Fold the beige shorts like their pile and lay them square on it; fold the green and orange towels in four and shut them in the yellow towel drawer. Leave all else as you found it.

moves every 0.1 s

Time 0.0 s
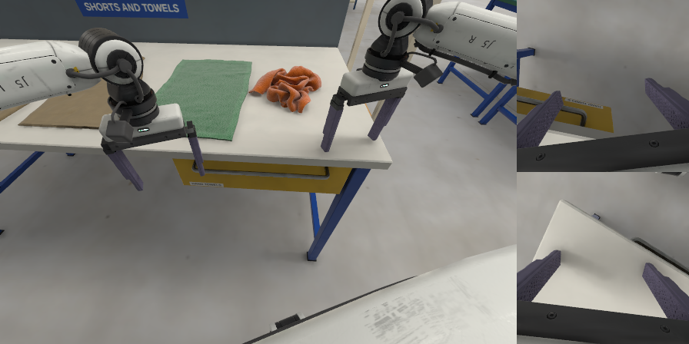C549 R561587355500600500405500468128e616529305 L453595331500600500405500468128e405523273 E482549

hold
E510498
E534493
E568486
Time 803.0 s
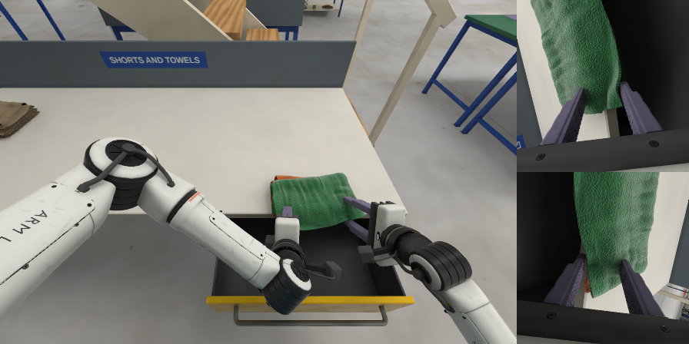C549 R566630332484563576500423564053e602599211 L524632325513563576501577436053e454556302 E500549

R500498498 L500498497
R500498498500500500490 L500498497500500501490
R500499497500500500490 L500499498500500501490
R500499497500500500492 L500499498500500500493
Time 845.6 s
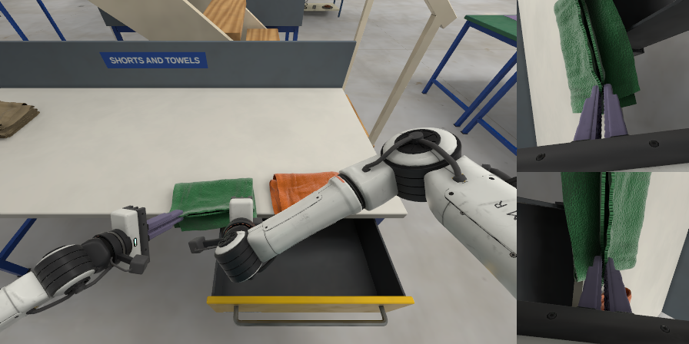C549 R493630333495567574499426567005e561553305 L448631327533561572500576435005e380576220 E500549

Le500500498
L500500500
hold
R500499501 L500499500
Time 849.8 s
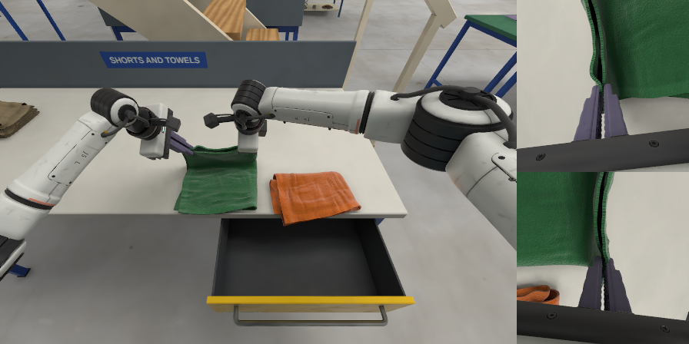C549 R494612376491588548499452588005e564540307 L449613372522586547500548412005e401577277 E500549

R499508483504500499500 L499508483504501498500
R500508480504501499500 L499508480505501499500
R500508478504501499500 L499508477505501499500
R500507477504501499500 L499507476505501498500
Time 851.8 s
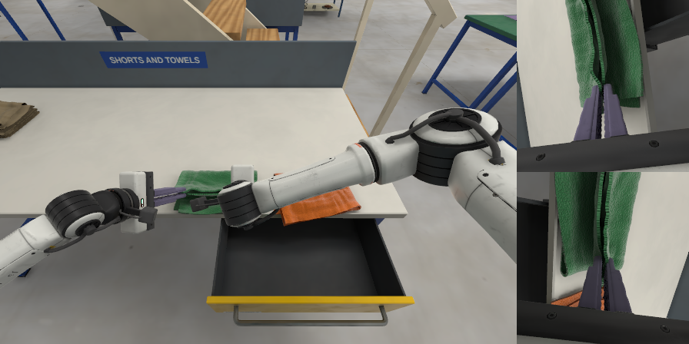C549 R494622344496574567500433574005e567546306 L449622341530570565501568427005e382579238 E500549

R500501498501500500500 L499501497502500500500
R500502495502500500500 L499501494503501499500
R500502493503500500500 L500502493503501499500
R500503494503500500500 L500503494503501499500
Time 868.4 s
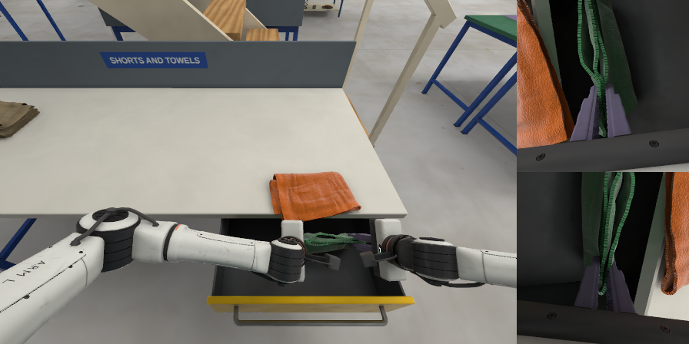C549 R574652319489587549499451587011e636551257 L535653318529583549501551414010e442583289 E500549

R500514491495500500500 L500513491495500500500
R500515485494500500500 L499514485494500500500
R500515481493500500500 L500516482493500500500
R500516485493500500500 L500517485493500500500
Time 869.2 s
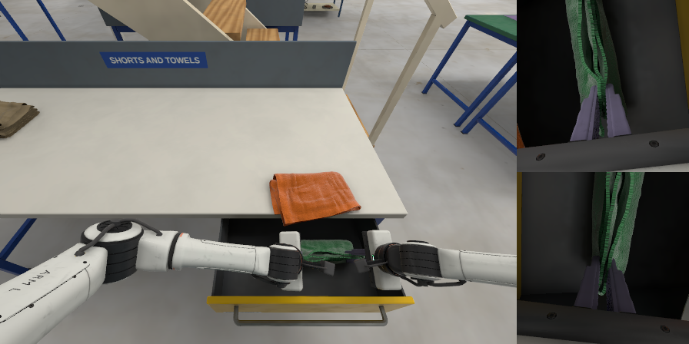C549 R574666310490594534499466594010e633555261 L535666310529590534501535406010e443587285 E500549

hold
R500500499499500500500
L500500500499500500500
hold
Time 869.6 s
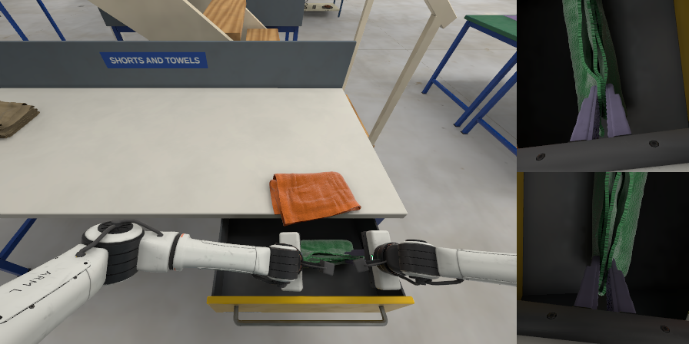C549 R574666310490594533499467594010e633555261 L535666310529590533501534406010e443587285 E500549

hold
hold
hold
R500505500497500500500 L500505500497500500500
R500510499496500500500e495500511 L500509500495500500500
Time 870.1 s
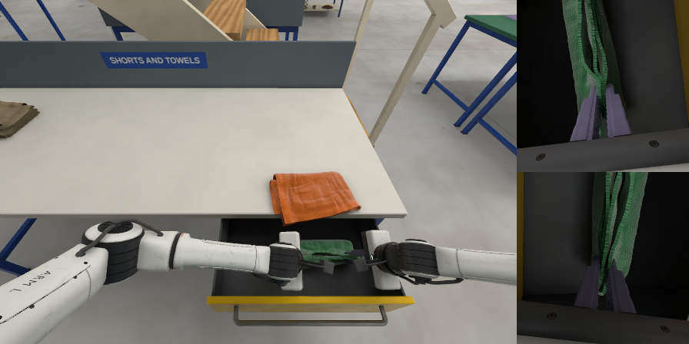C549 R574666310490594532499468595010e632555262 L535667310529590532501534406010e443587285 E500549

R500512501496500500500e494502511 L500512501495500500500
R500512503496500500500e494504509 L500513502
R500513507500500500500e494507507 L500513507501500500500
R500512513504500500500 L499513512504500500500
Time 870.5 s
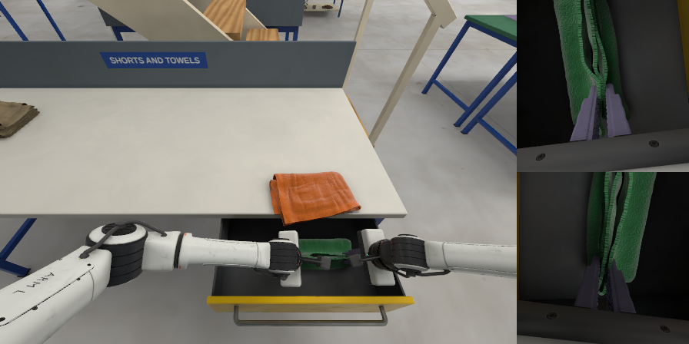C549 R574672312490595528499471596010e629557266 L535672311529591529501530405010e445587285 E500549

R500509515507500500500 L499509515507500500500
R499506515508500500500 L500505516509500500500
R499504514508500500500e500514490 L500504515509500500500
R500502513508500500500e501515485 L500503512507500500500
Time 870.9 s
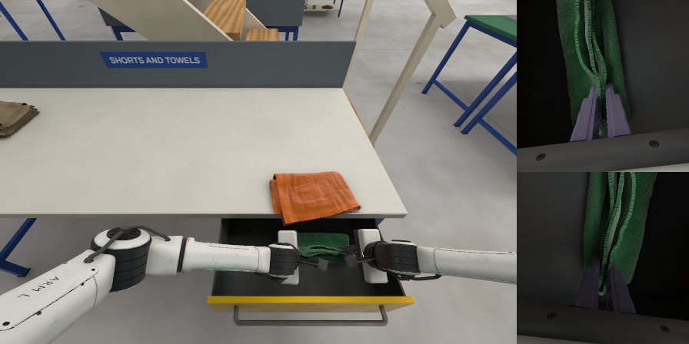C549 R573675318489592539499461592011e628562265 L535675318529587539501541409010e446589283 E500549

R502501507e502509488 L499502507504500501500
Re501503495 L499501503
hold
hold
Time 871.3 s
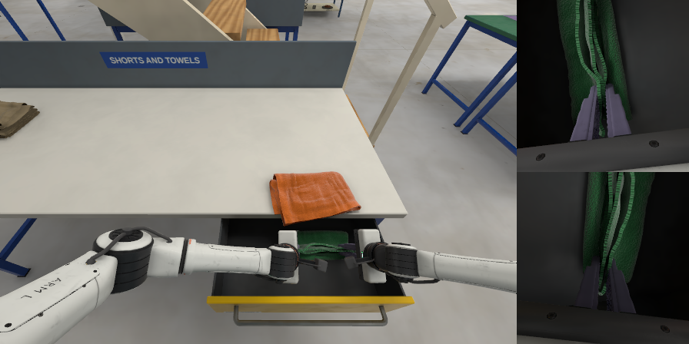C549 R574675320490590542499457591011e629564262 L535675320529586542500544410010e447589283 E500549

R500496499499500500500 L499497499500500500500
R500491497 L499492498499500500500
R500489496498500500500 L500489496497500500500
R500489494497500500500 L500489493496500500500
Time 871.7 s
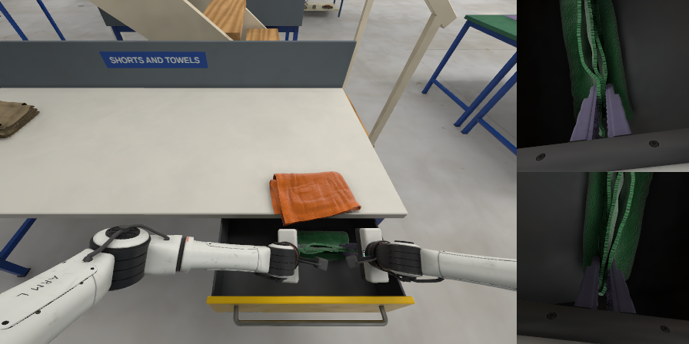C549 R574672319490591541499459591011e630562261 L535672319529587540500542409010e446588284 E500549

R500490489494500500500 L500490489495500500500
R500492485492500500500 L500492485492500500500
R500495482491500500500 L500495482490500500500
R500498481490500500500 L500497481490500500500
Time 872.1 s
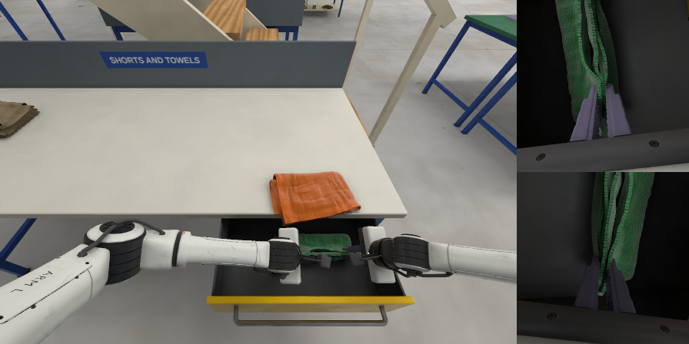C549 R574669313490595531499469595010e631558261 L535669313529591531501532405010e444587285 E500549

R500502483489500500500 L500502483489500500500
R500506485489500500500e497496510 L500506486489500500500
R500509488490500500500 L500509488490500500500
R500509491492500500500 L500509490491500500500
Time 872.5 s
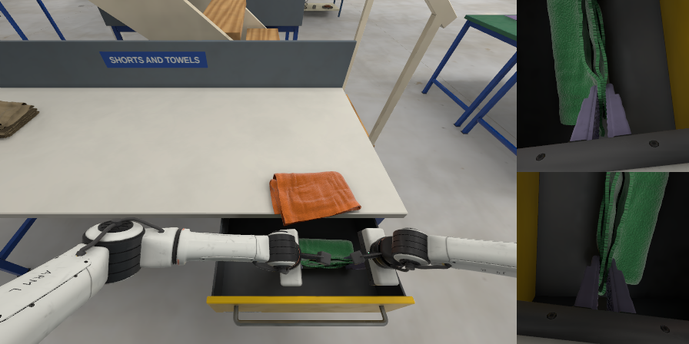C549 R574670306490598517499483599010e630557264 L535671306529594517501518402010e444587285 E500549

R500506495495500500500 L500506494
R500502498 L500502498
hold
hold
hold
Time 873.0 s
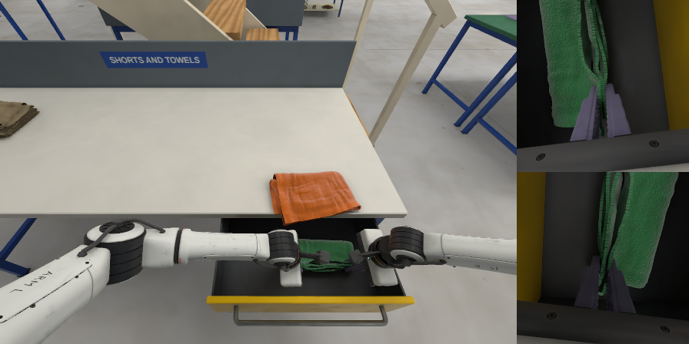C549 R574672305490599513499487599010e630557266 L535672305529595513501514401010e444587285 E500549

hold
R500500500
hold
R500500499499500500526 L500500499499500500526
R500500497498500500500 L500500497498500500500
R500500495497500500500 L500500495496500500500
R500500495496500500500 L500500494495500500500
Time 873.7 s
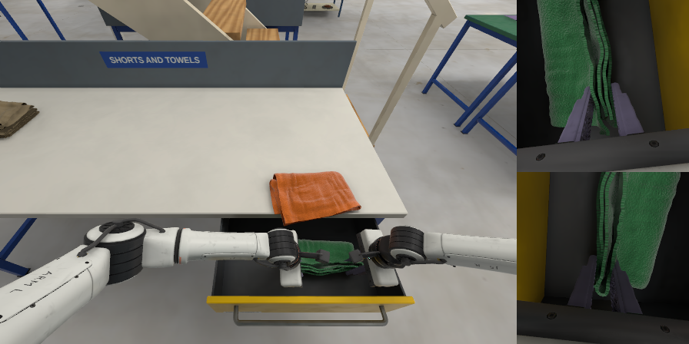C549 R574672304490599510499490599030e630557266 L535672303529595510501510401036e444587285 E500549

R500500494495500500500 L500500495496500500500
R500500493495500500500 L501500494495500500500
R500500491494500500500 L500500491494500500500
R500500490493500500500 L500500490493500500500
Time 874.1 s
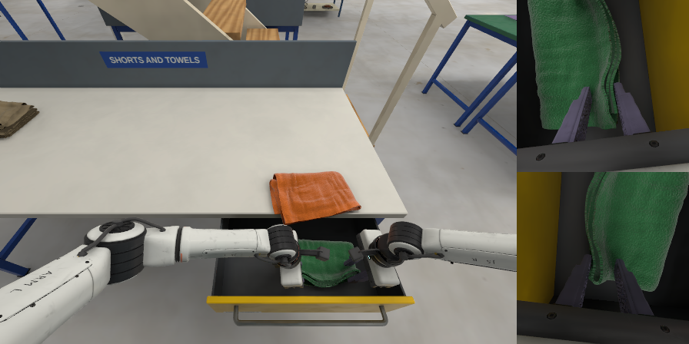C549 R574672300490599502499498600036e629557267 L535672300529596502501502400036e445587285 E500549

R500500489494500500500 L499500489493500501500
R500499488495500500500 L500498488494500500500
R499497488495500500500 L500497487495500500500
R500496489495500500500 L500496488495500500500
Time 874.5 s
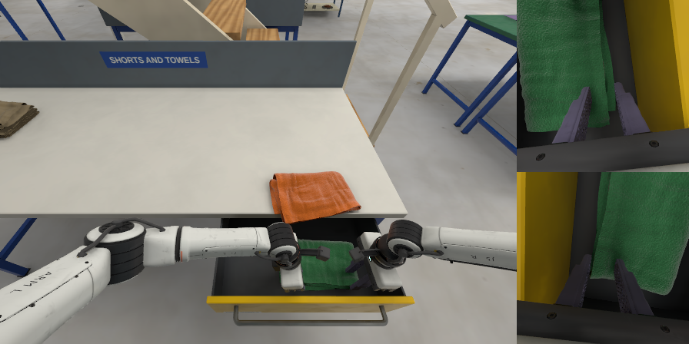C549 R574671295490599494499506600036e629556267 L535671295529595494501494400036e445587285 E500549

R500495491496500500500 L500495491496500500500
R500494493 L500495494
R500495496 L500495496
R500498498 L500497498
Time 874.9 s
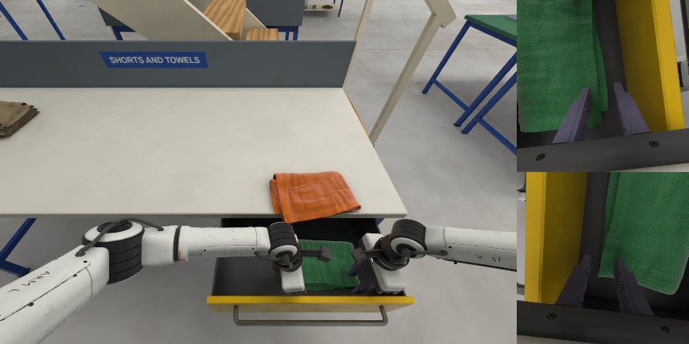C549 R574669293490599491499509600036e630555266 L535669292529595492501491400036e444587285 E500549

hold
R500500500
hold
R500496500 L500496500
R499488500502500501500 L500488500502500501500
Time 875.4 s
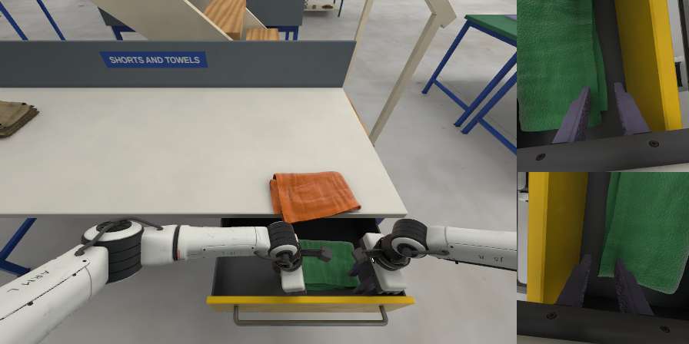C549 R574668293490599492499508600036e630555266 L535668292529595492501491400036e444586285 E500549

R499482501503500501503 L499482501503500501503
R499479501504500501500 L499479501504500501500
R499477502504500501504e507487491 L498477502504500502504
R499476502504500501500 L498476502505500502500
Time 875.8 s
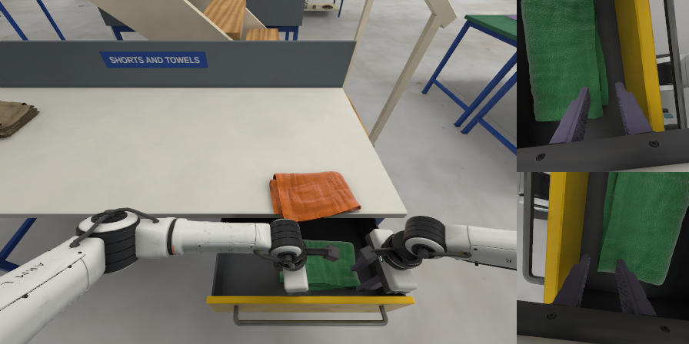C549 R574658293488599498500502600040e634550262 L535658293527596498501498400040e443584288 E500549

R499474504507500501505 L499474505507500503505
R498471507512499502500 L498472506511499504500
R497468510515499503505 L497469509515499504505
R496467514517500503500 L496468511517499504500
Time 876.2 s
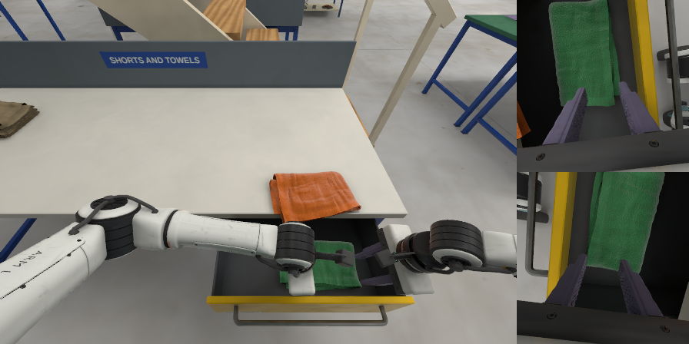C549 R573645297485597516499483599050e638545252 L534646296522596516502516401050e444578292 E500549

R496470516518500503505 L496472514518499505505
R496476518518499503500 L495479515518499506500
R497482520517499503500 L494485517517499505500
R497489522517499502500 L494491518516498504500e512490505
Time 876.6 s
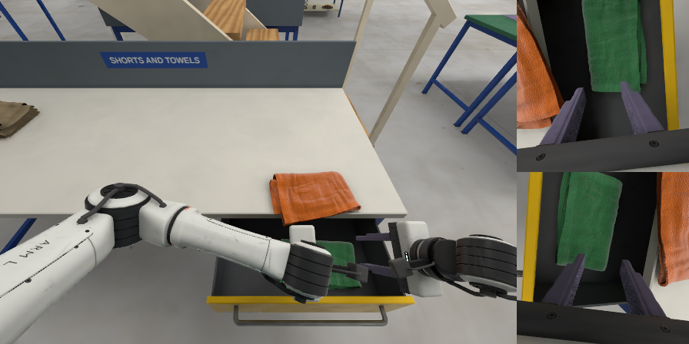C549 R571635305480589541499458591055e641541243 L531637303514590541501541409055e449573295 E500549

R497494518513499502500 L496496514513498503500e512489505
R498497509507499501500 L498498508507499502500
R500499502502500500500e500503496
Re500505495
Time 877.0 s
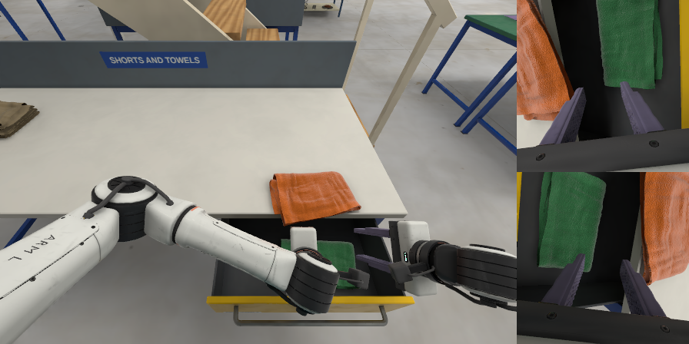C549 R570634308479585549499450587055e641542241 L530636306512586549501550413055e452570297 E500549

hold
Re499505496
hold
hold
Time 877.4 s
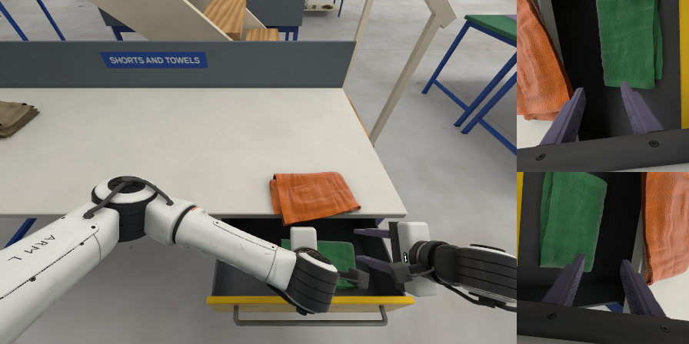C549 R570634308479585549499450587055e641544240 L530636306512586549501550413055e452571297 E500549

Re500504496
hold
Re500505495
hold
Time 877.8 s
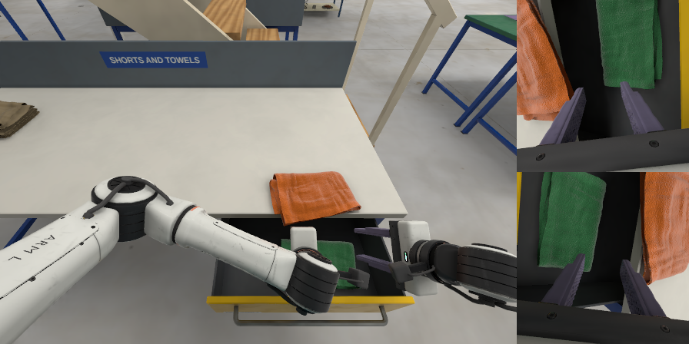C549 R570634308479585549499450587055e641545238 L530636306512586549501549413055e452570297 E500549

Re499506495
hold
Re499507494
Re498509494
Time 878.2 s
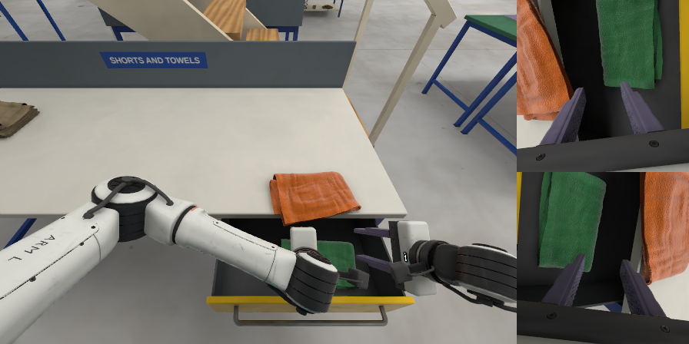C549 R570634308479585549499450587055e641548236 L530636306512586549501549413055e452570297 E500549

Re499509492
Re499509491
Re498510491
Re497512490
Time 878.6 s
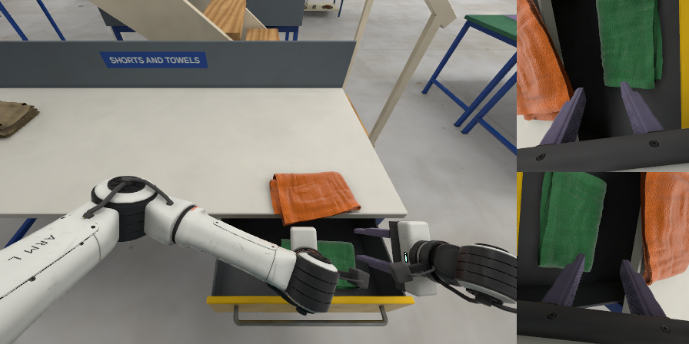C549 R570634308479585549499450587055e640552232 L530636306512586549501549413055e452571297 E500549

Re496515488
Re495518486
Re493521484
Re490524482
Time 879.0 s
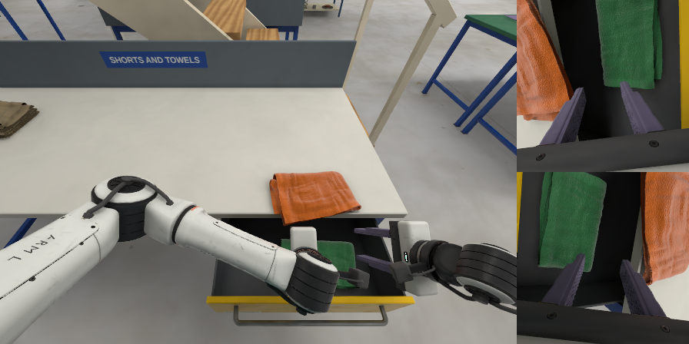C549 R570634308479585549499450587055e638559226 L530636306512586549501549413055e452570297 E500549

Re487527480
Re484529480
Re482530480
Re478531480
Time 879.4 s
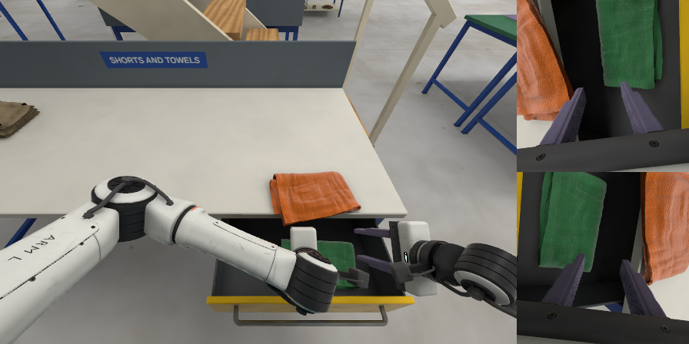C549 R570634308479585549499450587055e632571218 L530636306512586549501549413055e452570297 E500549

Re475532481
R500500500500500500503e472532483 L500500500500500500503
R499499508504500500500e477524487 L499499505504500501500e504495502
R498496518510499501504e485514491 L497497513510499502504e511487505
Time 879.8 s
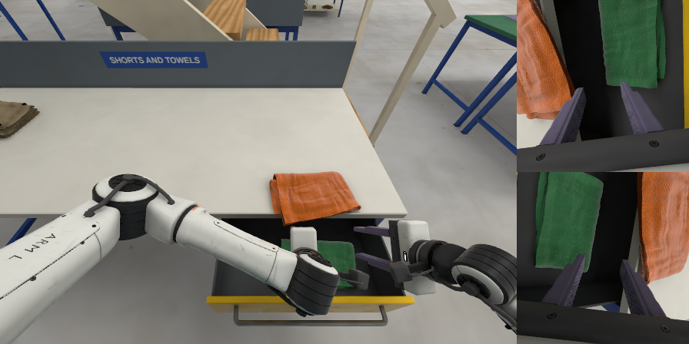C549 R570634311478583552499446584055e622583210 L530636308511584553501553415055e452570297 E500549

R498496524513499501500e490508494 L496497518512498503500e514482506
R499496524512500501505e492507497 L496497518511498503504e515482506
R498496523511500501500e493507499 L496497517510498502500e512487503
R498497521510499501500e493507500 L496498515509499502500
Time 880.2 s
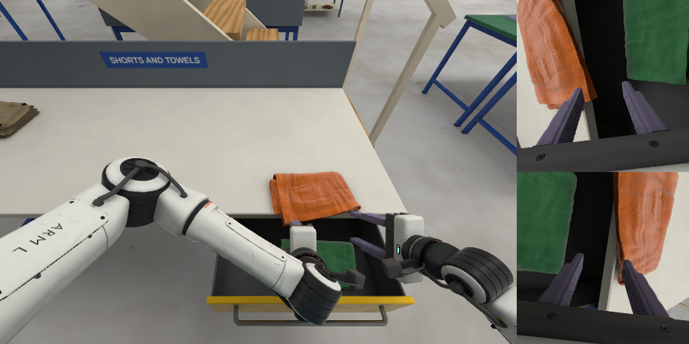C549 R569632321476572565499433574060e618587209 L528635315506575566501567425060e458563299 E500549

R499499514507499501500 L498499510506499502500
hold
hold
hold
hold
